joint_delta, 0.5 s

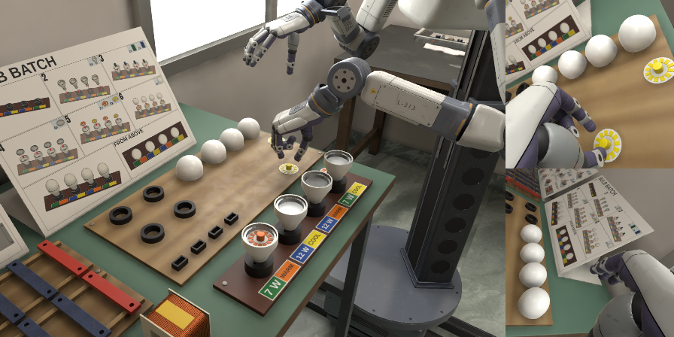R joints 14 13 -46 128 -3 -75 25, 449 30 988, 30 16 -94, 83 44 34, 96, tips 15 -12 123, 21 106 124, 4 106 125, -13 107 122, -28 104 102. L joints -13 40 -10 126 25 -65 17, 410 254 868, 0 0 -100, -97 24 0, 10, tips 15 -29 124, 15 -65 126, 7 -43 74, -10 -40 66, -22 -39 59. Torso joints 781. Base. Camera 489 1061 1358, 0 -84 -55, -100 -1 1

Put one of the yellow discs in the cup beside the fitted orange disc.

Rt500500500r500500500 L493490491476487527493501t500499500i500500500m500500500l501500500 B500500500
